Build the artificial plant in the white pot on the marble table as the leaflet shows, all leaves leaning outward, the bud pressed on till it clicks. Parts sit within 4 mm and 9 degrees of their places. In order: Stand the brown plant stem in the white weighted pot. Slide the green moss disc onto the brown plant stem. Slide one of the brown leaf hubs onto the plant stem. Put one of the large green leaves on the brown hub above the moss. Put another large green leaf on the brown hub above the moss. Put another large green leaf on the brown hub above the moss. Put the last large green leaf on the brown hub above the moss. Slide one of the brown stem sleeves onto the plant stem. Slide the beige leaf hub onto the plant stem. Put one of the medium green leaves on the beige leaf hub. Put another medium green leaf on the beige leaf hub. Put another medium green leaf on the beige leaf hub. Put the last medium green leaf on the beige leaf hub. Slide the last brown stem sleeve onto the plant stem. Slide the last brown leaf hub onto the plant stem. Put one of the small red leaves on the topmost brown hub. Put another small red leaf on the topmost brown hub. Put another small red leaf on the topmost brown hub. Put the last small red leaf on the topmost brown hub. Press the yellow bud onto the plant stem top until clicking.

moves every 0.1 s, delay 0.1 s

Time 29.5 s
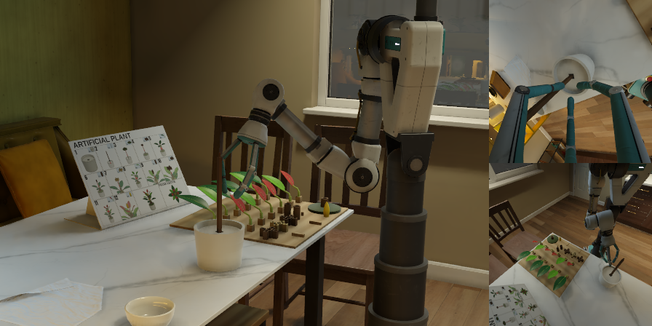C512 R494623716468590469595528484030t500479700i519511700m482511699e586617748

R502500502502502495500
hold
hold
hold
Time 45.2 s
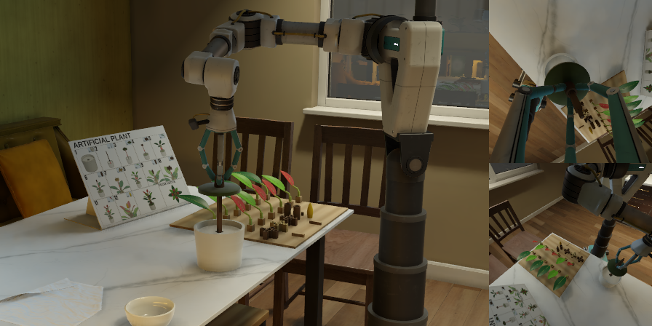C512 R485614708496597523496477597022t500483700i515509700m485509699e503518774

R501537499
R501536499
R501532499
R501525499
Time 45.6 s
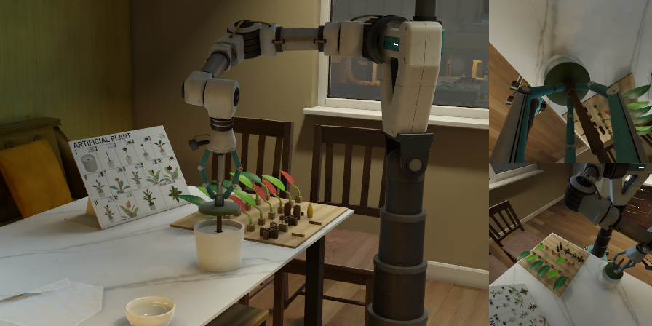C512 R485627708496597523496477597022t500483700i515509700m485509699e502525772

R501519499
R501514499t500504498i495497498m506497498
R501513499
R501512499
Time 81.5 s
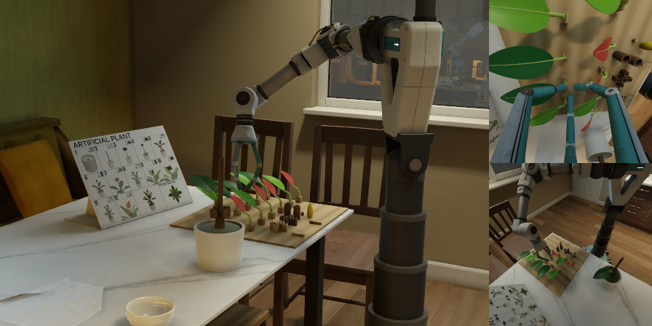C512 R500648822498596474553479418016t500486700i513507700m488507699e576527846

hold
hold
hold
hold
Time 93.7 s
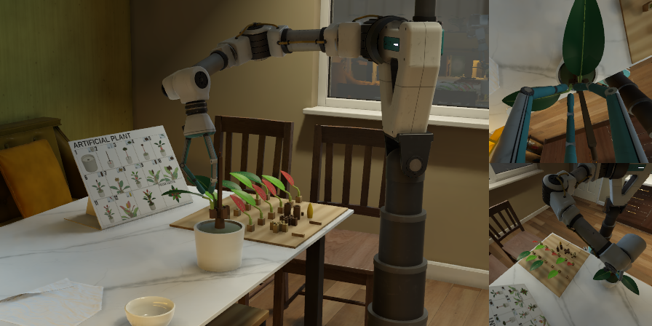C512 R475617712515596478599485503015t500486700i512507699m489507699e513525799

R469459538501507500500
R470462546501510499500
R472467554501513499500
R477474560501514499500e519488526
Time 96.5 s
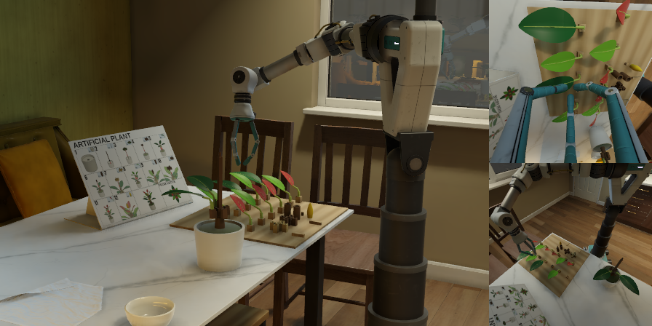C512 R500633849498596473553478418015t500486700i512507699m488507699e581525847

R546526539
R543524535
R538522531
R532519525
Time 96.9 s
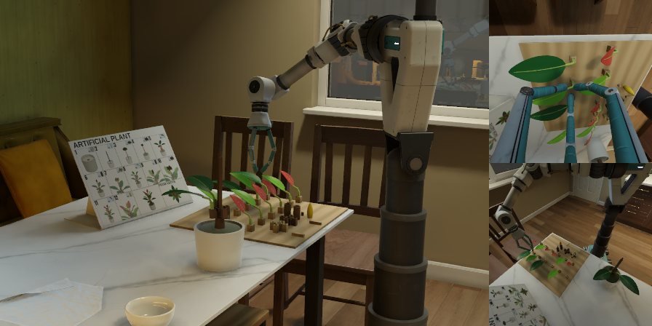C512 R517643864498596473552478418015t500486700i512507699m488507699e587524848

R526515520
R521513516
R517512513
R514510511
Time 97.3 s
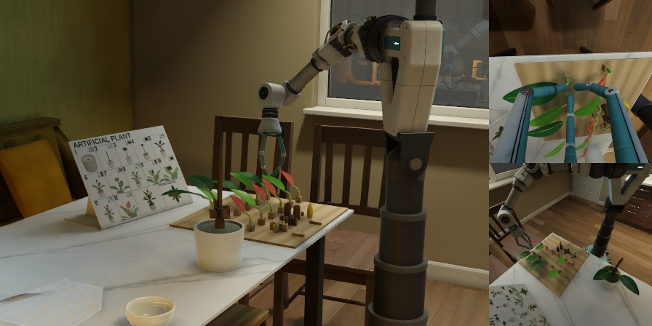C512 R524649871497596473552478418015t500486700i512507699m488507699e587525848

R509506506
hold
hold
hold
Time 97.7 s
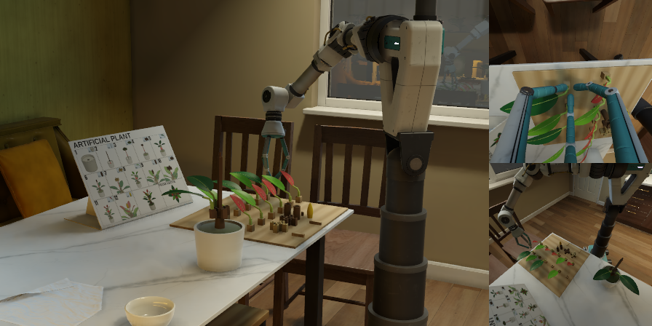C512 R526651873497596473552478417015t500486700i512507699m488507699e586525847

R499503493
R497508489
R495514485500501500500
R493515485
R494514488
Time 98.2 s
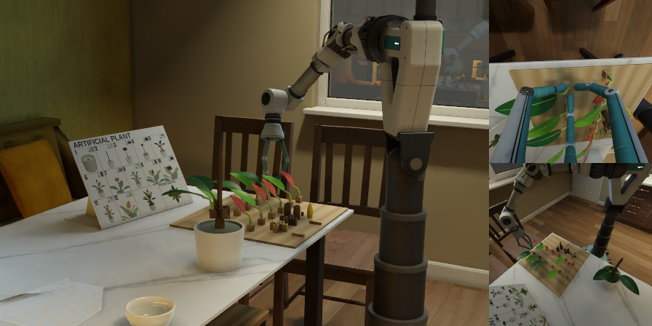C512 R525654870497596473552478417015t500486700i512507699m488507699e583527847

R494513492
R495511494
R495509496
R497505497500500500500
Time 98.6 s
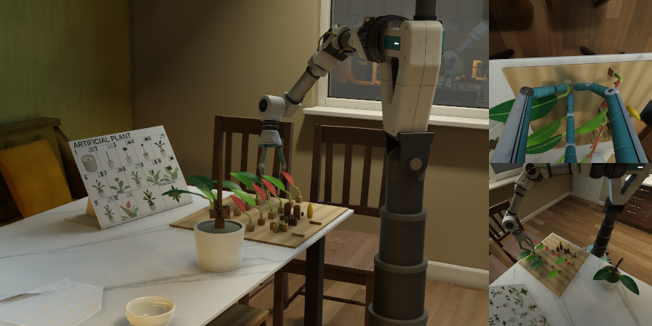C512 R523660868497596473551478417015t500486700i512507699m488507699e579529846

hold
R501499498
hold
Rt500504500i498499500m501499501
Rt500506500i496498500m503498501
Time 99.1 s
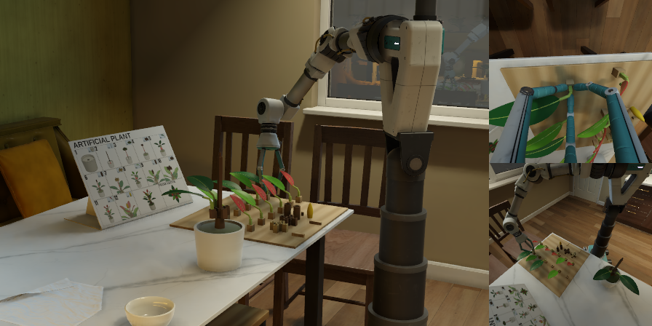C512 R522661868497596473551478417015t500486700i512507699m488507699e578529846

Rt500506500i496498500m504498500
Rt500506500i496498500m505497500
Rt500501500i499500500m505497500
Rt500504498i496498498m503498498
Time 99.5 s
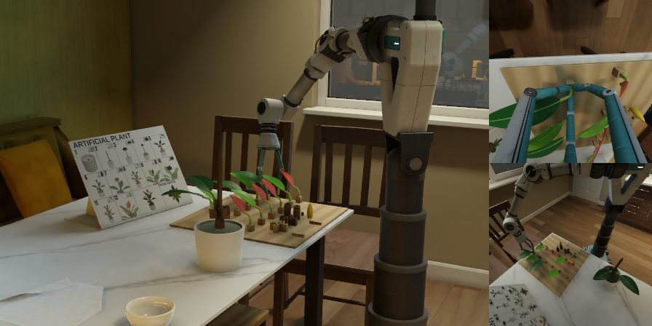C512 R522661868497596473551478417007t500492700i509505700m491505700e578529846

Rt500508497i491494496m508495496
Rt500509497i490494496
hold
R501495498t500507497
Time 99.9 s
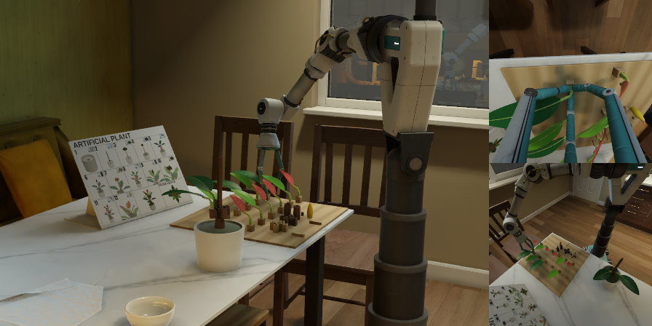C512 R522661868497596473551478417005t500493700i508505699m492505699e578529846

R501492498m508495496
R501488498
R502485498
R502483498
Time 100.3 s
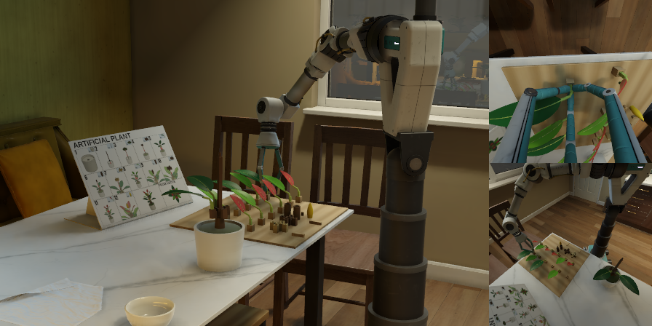C512 R521660868497596473552478417004t500493699i508505699m492505699e579529846

R502482498
R501483498
R502485499
R501490498
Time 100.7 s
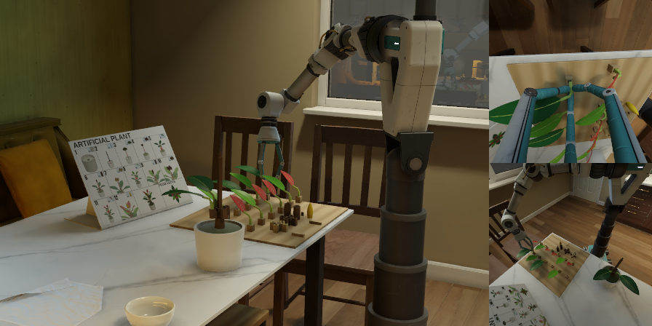C512 R522654868497596473551478417004t500493699i508505699m492505699e583526847

Ri490493496m509495497
hold
hold
hold
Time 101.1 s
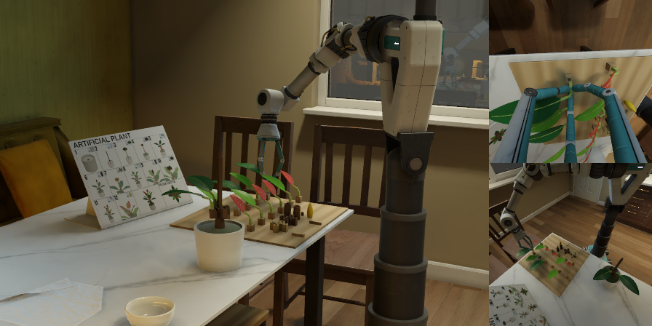C512 R522653868497596473551478417004t500493699i508505699m492505699e584526847

R501497498
R501497497
Rm510495496
Rt500508497i489493495
hold
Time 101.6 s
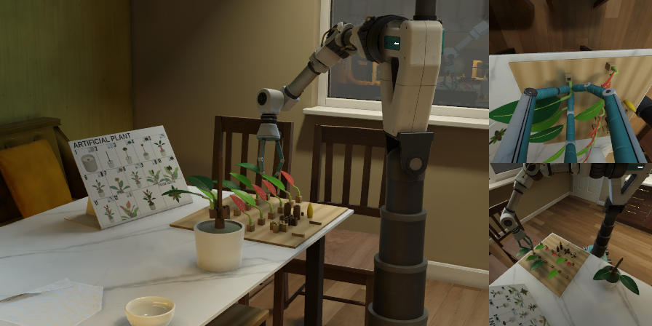C512 R522652867497596473551478417004t500493699i508505699m493505699e584526847

hold
R500492500t500510496i486491494m513493494
R499487501m514493494
R499487502t500511496i485491493m514492494
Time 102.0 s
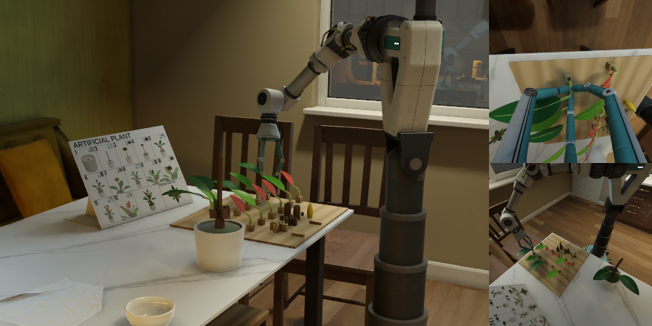C512 R522652868497596473551478417004t500493699i508505699m493505699e584526847

R500492500i485490493
hold
Rt500509497i488491495m511494495
Rt500507498i490492496m509495497
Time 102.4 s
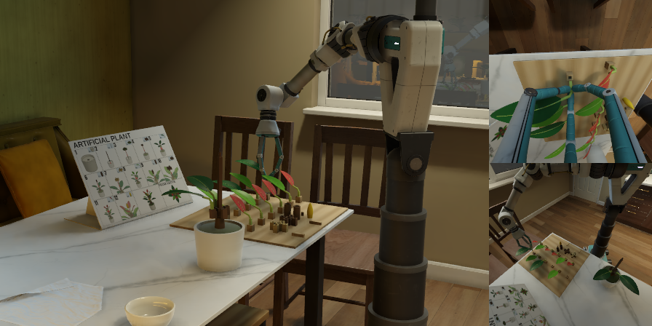C512 R521649868497596473551478417003t500494699i508505699m493504699e585525847

Ri489492495m509495496
R501491498
R501480498t500508497
R499465495500499500500
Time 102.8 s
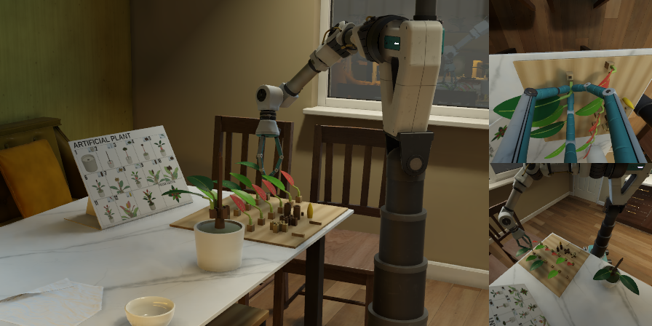C512 R521648868497596473551478417003t500493699i508504699m493504699e586525848

R498452489500496501500
R494446478501491502500
R490446468502486502500
R486450460503481503500
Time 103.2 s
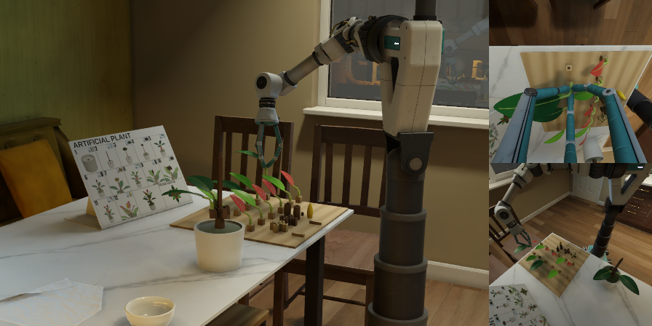C512 R519633864497596474557480420003t500493699i508504699m493504699e595520848

R484455456504478503500
R483460453504477503500
R483463450504477503500
R482466448503477502500
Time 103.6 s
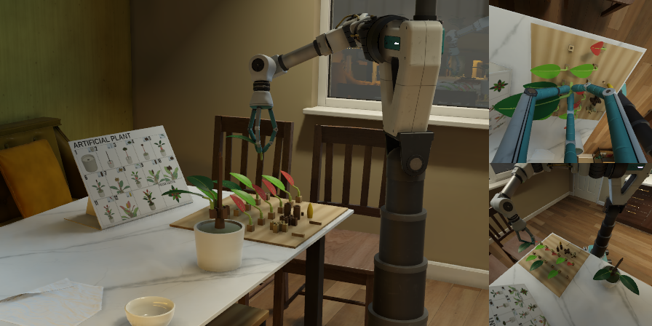C512 R515620852500597477573485434003t500493699i508504699m493504699e598518848

R481468447503477502500
R481471446503476502500
R480473444503476502500
R481474443502476502500
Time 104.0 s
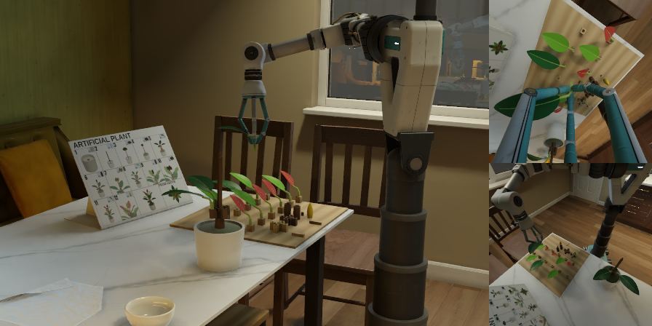C512 R508608833503598483591490459003t500493699i508504699m493504699e593518848

R480475442502476501500t501509497m508496497
R481476442502476501500
R481477441502476501500
R481479441502476500500
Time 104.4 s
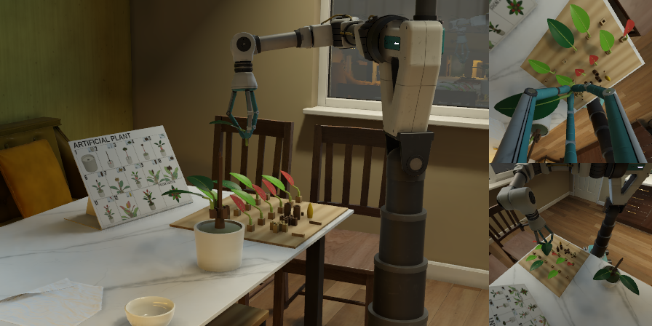C512 R502601816505599486598493482003t500493699i508504699m493504699e584520847

R481480440502477500500
R481481439502477500500
R481482439502476500500e449506484
R482483439501476500500e448503480
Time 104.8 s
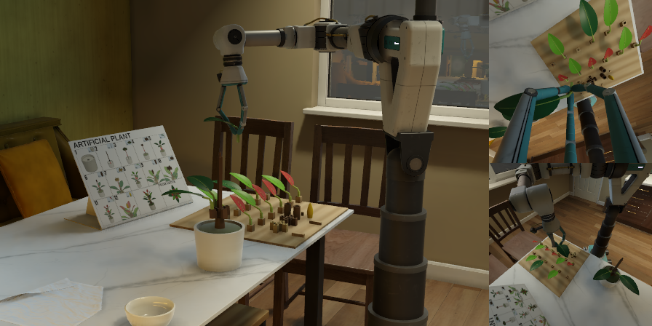C512 R495595796508599491599493510003t500493699i508504699m493504699e568523844

R482484439501476500500
R482486439501476499500
R482487438501476499500
R483488438501476499500
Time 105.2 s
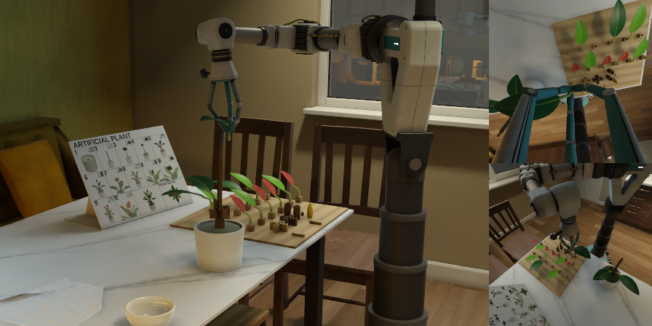C512 R489590776511599495592492537003t500493699i508504699m493504699e549524836

R483489438501477499500
R484491437501477498500
R484493438500477498500
R485495437500476498500e457497453
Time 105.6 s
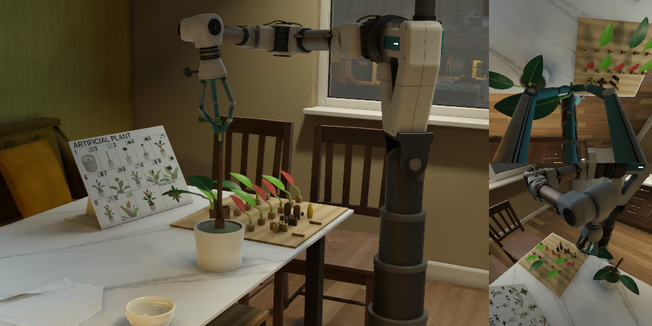C512 R483586755513599500578490561003t500493699i508504699m493504699e530525822

R486497438500476498500
R488498438500476498500t501509497i488492495m508497497
R489501438500476497500e467492447
R490505439500476497500e470489445
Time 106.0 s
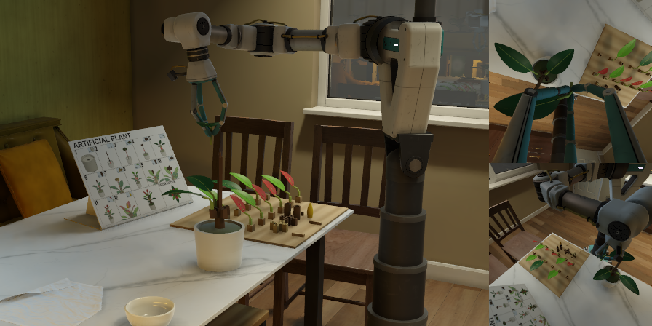C512 R477585732516599505555487583003t500493699i508504699m493504699e513524799

R491508440499477497500e474495445
R495514443499477497500e478504446
R498519446499477496500e482510447
R504527453499477496500e487513455
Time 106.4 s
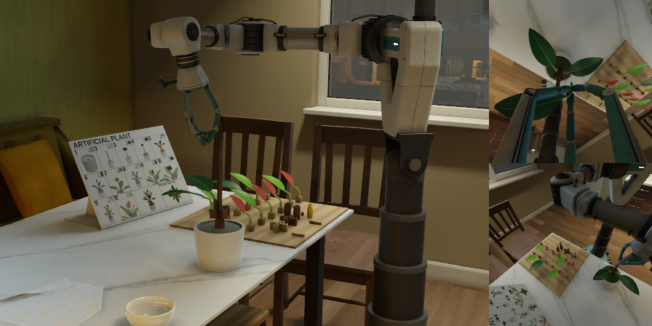C512 R474589712519598509529485595003t500493699i508504699m493504699e504523779

R510534460498477496500
R516540472498480496500t501509496i487491494m509496496
R521544485498483497500t501510496
R524545497499488498500t501510496i487490494m510495496
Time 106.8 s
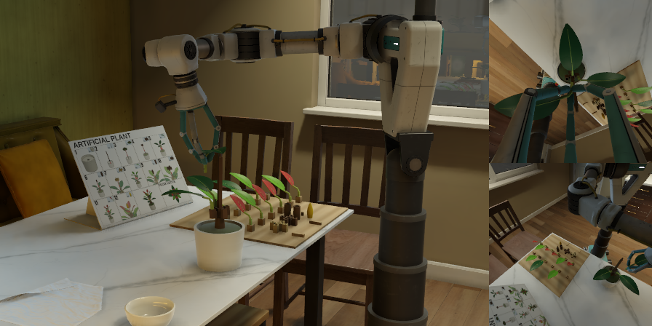C512 R476599700521597513506486599003t500493699i508504699m493504699e502528770

R526543505499493499500t501510496
R524537510t501510496
R521530510500499500500t501510496
R515520508t501511496m511495496
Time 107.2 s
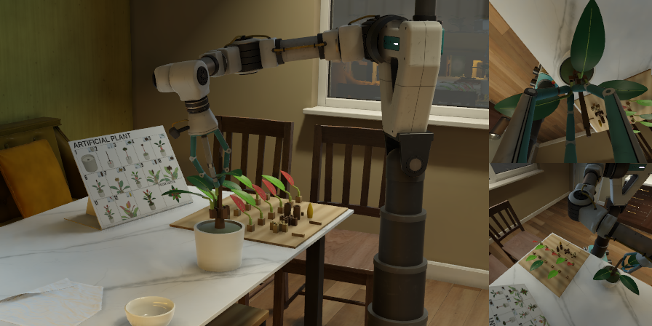C512 R485615701522597514494486599003t500493699i508504699m493504699e504537773

R509511504t501511496i486490494
R505504501500500499500t501511496m512494496
Rt501511496m512494495
Rt501511496
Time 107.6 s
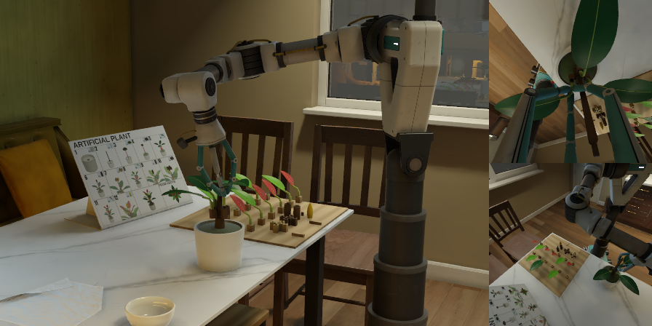C512 R488620703522596515494486599003t500493699i508504699m493504699e505538775

R501499499t501511496
Rt501510497i488491495m509496497
Rt501508497i490492495m507497497
Rt501508497i489492495
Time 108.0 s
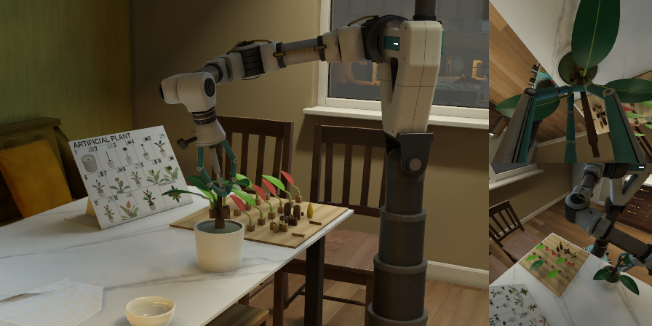C512 R488620703522596515494486599003t500493699i508504699m494504699e505538774

Rt501508497i488491495
R501499500t501508497
R501500500
hold
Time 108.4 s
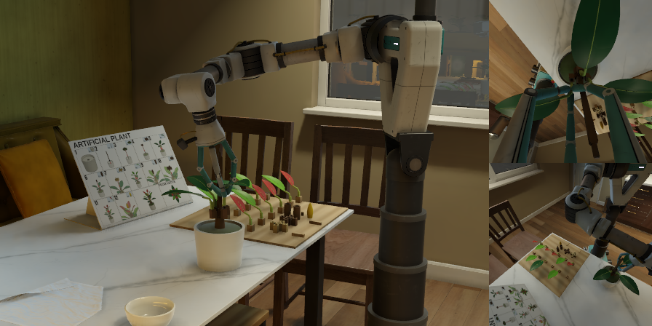C512 R488620703522596515494486599003t500493699i508504699m493504699e505538775

Rt501509497i487491495m509496497
hold
Rt501510496i487491494m509495496
Rt501510496i486491494m510495496
Rt501510496i486490494
R500501500498500499500t501510496
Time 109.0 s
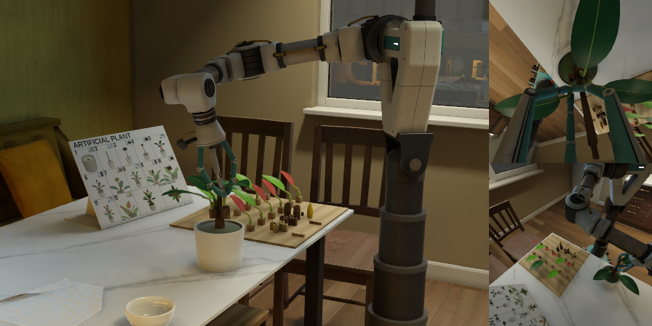C512 R488620703522596515494486599003t500493699i508505699m493504699e505539775

R498503501495501498500t501510496
R497504502494501498500t501510496i487490494
R498505502495501498500t501510496
R500505500
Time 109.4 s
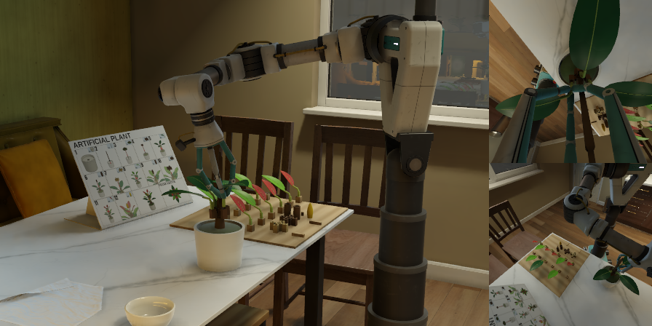C512 R487621704524596510494491599003t500493699i508505699m493504699e506540778

R501506499
R501506499
R502506499
R502506500
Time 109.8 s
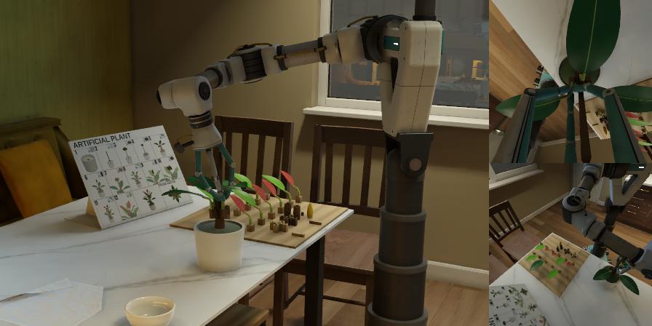C512 R487624704525596508495493600003t500493699i508505699m493504699e506542778

R502506500
R501506500
R501506499
R501505499
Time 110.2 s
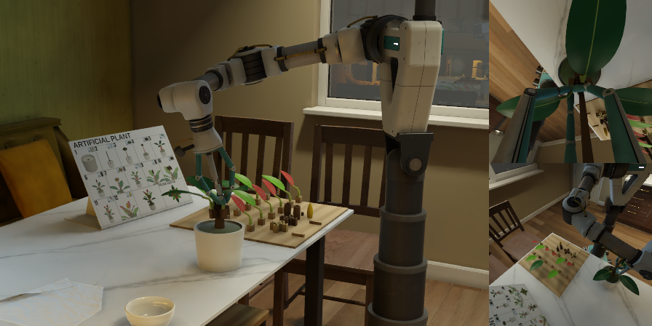C512 R487626704525596508495493600003t500493699i508504699m493504699e506543778

R502504499t501510496i486490493
hold
hold
Rt501510496i488490494
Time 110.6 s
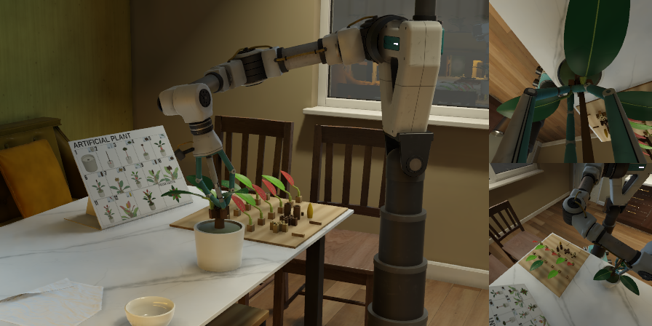C512 R487628704525596508495493600003t500493699i507504699m493504699e506543777

hold
hold
Rt500505498i494495497m505497498
Rt500500501i499500500m500500501
Rt500499500i501501500m499501500
